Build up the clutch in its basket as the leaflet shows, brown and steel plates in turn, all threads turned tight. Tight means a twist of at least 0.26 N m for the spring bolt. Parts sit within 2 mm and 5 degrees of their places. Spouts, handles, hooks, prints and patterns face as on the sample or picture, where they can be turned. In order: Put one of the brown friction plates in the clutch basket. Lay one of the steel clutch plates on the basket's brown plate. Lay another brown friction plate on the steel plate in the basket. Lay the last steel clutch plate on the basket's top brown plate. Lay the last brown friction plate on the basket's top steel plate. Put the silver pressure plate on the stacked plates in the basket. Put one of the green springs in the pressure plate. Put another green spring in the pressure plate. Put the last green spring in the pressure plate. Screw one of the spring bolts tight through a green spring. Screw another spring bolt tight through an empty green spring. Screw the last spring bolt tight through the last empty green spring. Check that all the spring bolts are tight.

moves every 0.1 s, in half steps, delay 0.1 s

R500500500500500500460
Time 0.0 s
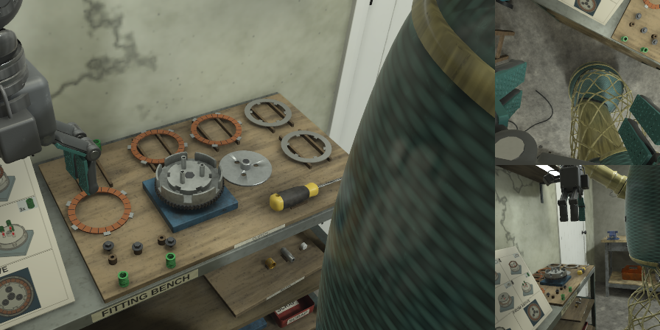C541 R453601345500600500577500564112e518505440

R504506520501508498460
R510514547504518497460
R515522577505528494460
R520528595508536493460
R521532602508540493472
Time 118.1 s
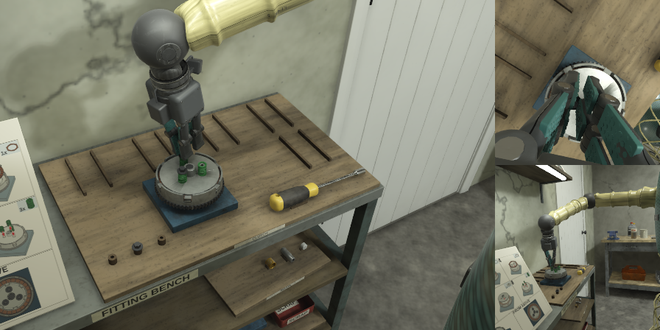C541 R485657443518598513559500419009e585564466

R506504490501618498500
R504504489501618498500
R502504489501614498500e513518505
R500504488501614498500e521516508
R497504489500614500500e529514510
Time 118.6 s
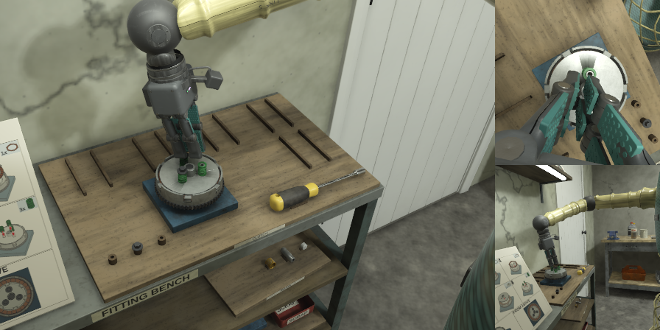C541 R485657441520597490456500410009e588568467

R496504491501612498500e533510510
R493504492501610498500
R492504493501606498500
R493504496498602499500
R492504498498600499500e534494508
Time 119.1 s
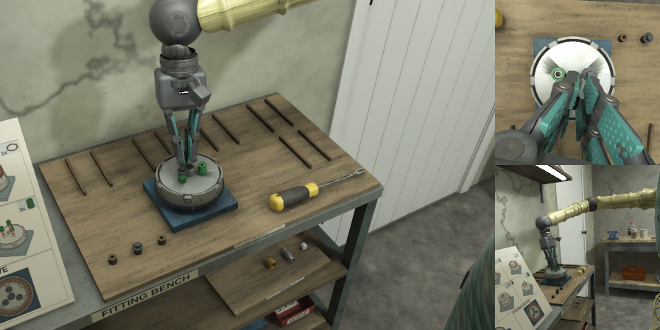C541 R483657439502597478401500490009e597568470

R492504498498598499500e528496507
R493504500498594499500e525488505
R493504500498580499500
R496504500498560499510
R496504500498536499507
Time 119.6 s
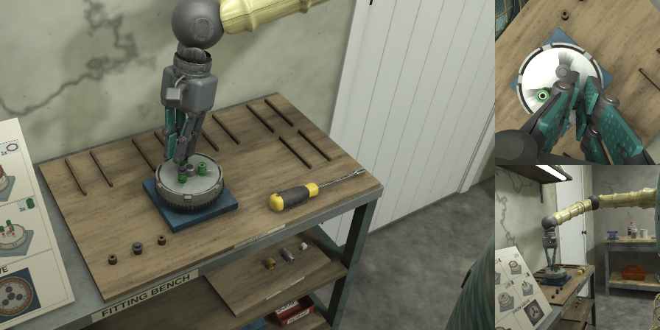C541 R481657440486597482422500563009e603564471

R498504499498516499500
hold
hold
R502500497500476500500
R505496496500440500500e491518499
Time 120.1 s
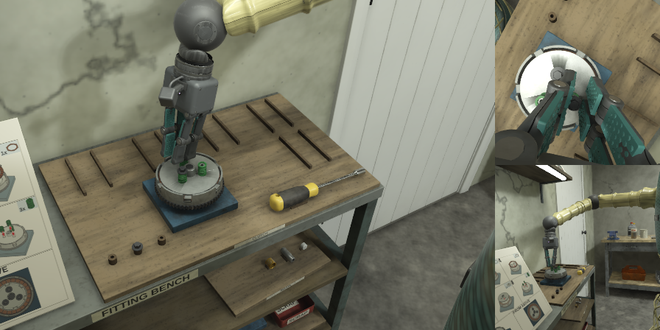C541 R481658440486597482422500563016e602564471

R506492494500418500500
R507492495500408500500
R508492498500404500500
R507496500500402500500e467514493
R508498502500400500500
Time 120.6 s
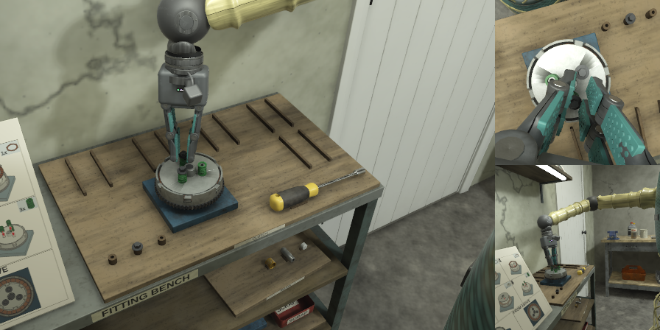C541 R483656439504597477402500482016e596568470

R510500503500398500500
R507498504500394500500
R506500506500390500500
R503500506500388500500e473498491
R504500509502388501500
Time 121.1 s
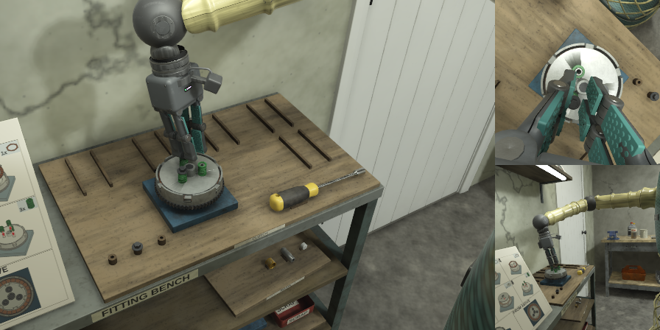C541 R485656441521597491463500407016e588567467

R501500510502386501500
R499498509500386500500
R496498507500384500500e497486498
R495500509500384500500e506490501
R493500508500384500500e516488505
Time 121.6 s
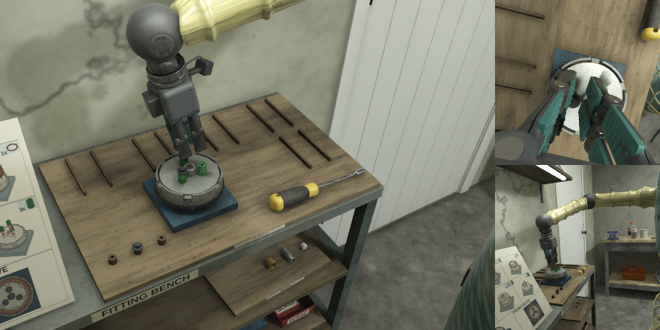C541 R485656443517597514565500424016e586563466

R492498507500386500500e522484506
R489500503500388500500e524488507
R490500501500390500500e532490509
R491498499500392500500e538492510
R492500498500398500500e538496510
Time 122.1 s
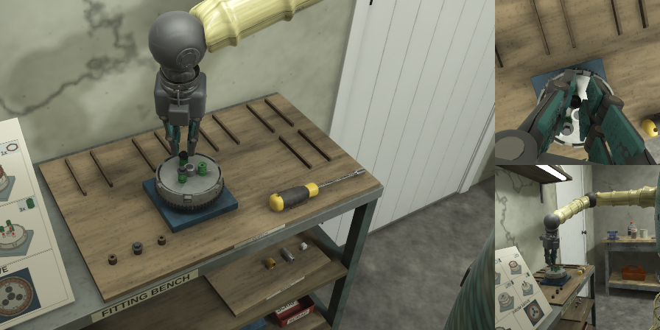C541 R482656444496597522598500520016e593560468

R491500495498400499500e538498510
R492502493498402499500e523480504
R493506492500406500500e506440494
R494502494499412502500e506444494
R497500494499416502500e520482502
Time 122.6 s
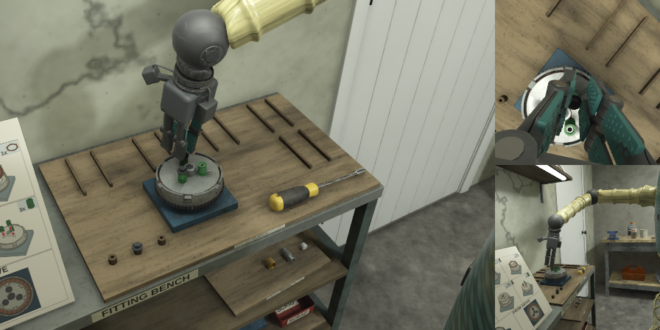C541 R480657443480598510545500589016e598552469

R499504495500434500500
R500506500500470500500
R498506499500492500484
hold
hold
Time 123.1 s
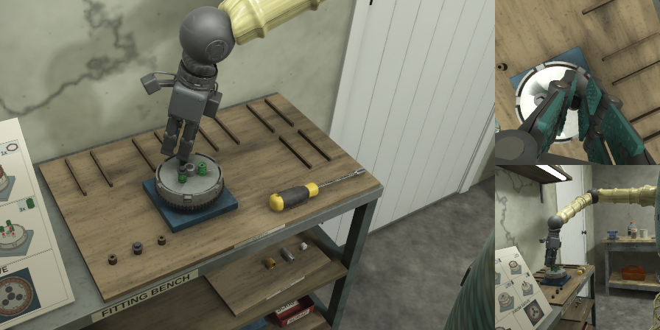C541 R480657442478597504516500599009e600553469

hold
hold
hold
R501504503500530500500
R501504505500562500500
R501504505500578500500e478496494
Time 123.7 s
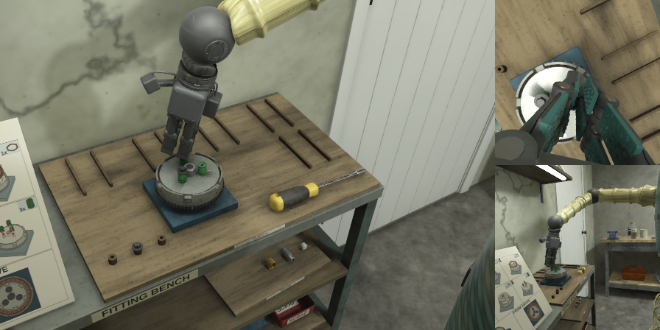C541 R480657443479597507531500595009e598551468

R504504505500584500500
R504504505500590500500e477514496
R507504504500596500500
R507504504500600500500e473510494
R508504502500602500500e466510492
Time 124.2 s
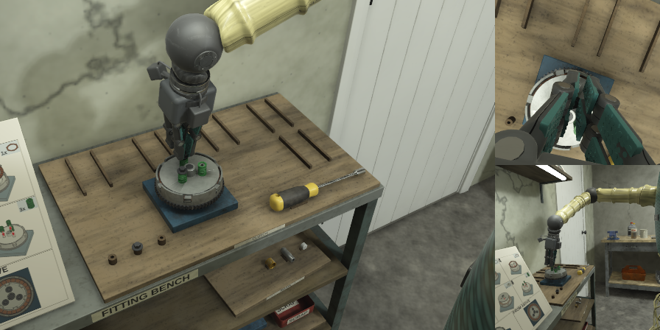C541 R482657444491598520591500541009e591553467

R509504501500606500500e470506492
R510504499500610500500e468510491
R509504496500612500500e474510492
R508504493502614501500e476514493
R508504491503618499500
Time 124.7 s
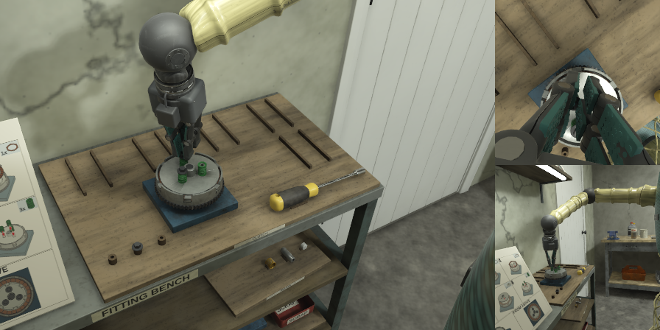C541 R484657444512598518583499445009e584555465

R506504490501620498500
R504504489500620500500
R503504488501620498500
R500504488501618498500e510516506
R497504489501618498500e520516509
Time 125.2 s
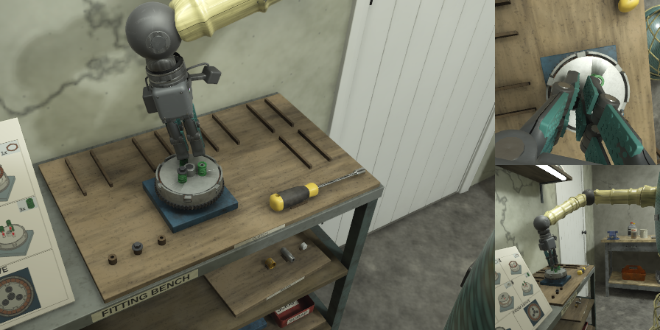C541 R485657441523597496488499401009e584558465

R494504490501616498500
R493504492501614498500
R492504493501610498500
R491504495501608498500
R490504497501604498500
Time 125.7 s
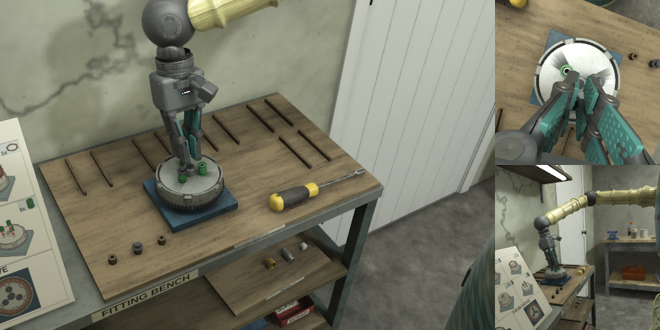C541 R484658439509597478408500462009e591557468

R490504497501602498500e527486506
R491504499501596498500
R493504500499594497500
R493504500498582499500
R495504501498560499510
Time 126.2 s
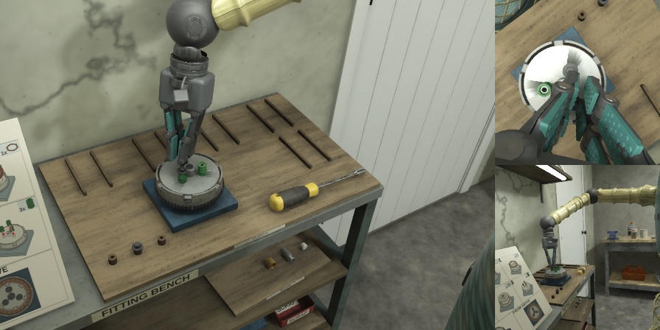C541 R482658439489597480413500550009e597551468

R497504501499536497507
R498504499499516497500
R499502497500504500500
hold
R502498497500476500500
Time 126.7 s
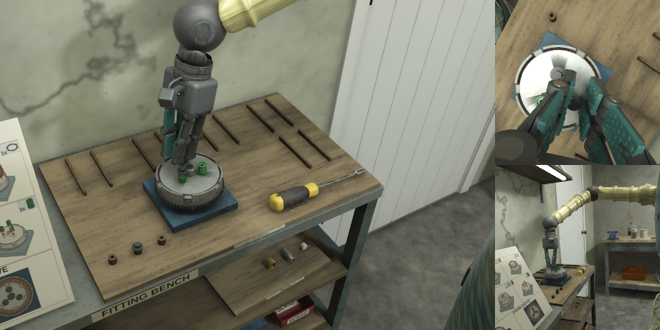C541 R481658440485597483427500568016e597548468

R505494496498440499500
R505492496498418499500
R506494497500408500500e487536502
R508494498499404502500
R510498499500400500500
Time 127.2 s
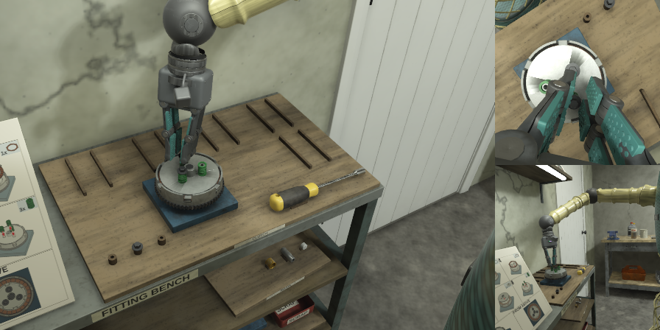C541 R483656439498597477401501510016e594556468

R508498502500398500500
R508500502500394500500
R507500504500392500500
R506498506500390500500
R505498507500386500500
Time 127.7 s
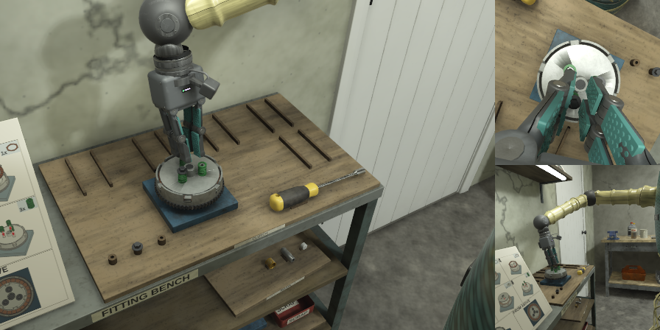C541 R485656440518597485437500422016e586558466

R502500508500384500500e479500492
R499500509500384500500
R498500511500384500500
R497498510500386500500
R493500508499384502500
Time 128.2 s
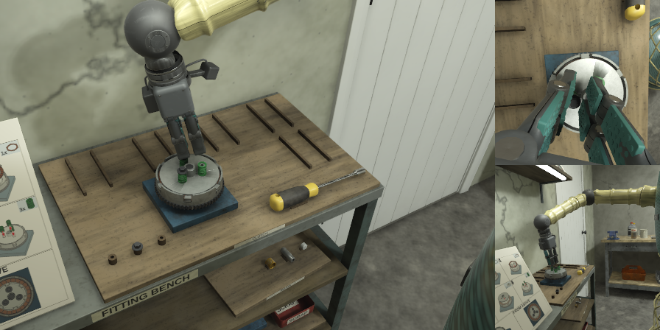C541 R485656443521597509541499409016e583555464

R493500505499384502500
R493500505500384500500e527494509
R491498504500388500500
R490500501500390500500
R491500499500394500500
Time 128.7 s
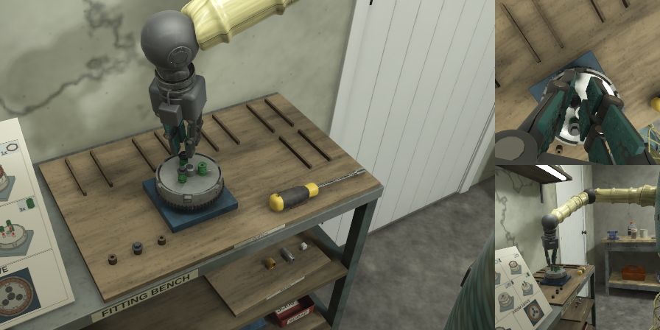C541 R483656444502598522600499493016e589553466

R491500495499398502500
R493500496499402502500e529480505
R494502494500406500500e524472502
R494502494500410500500
R495504493500414500500
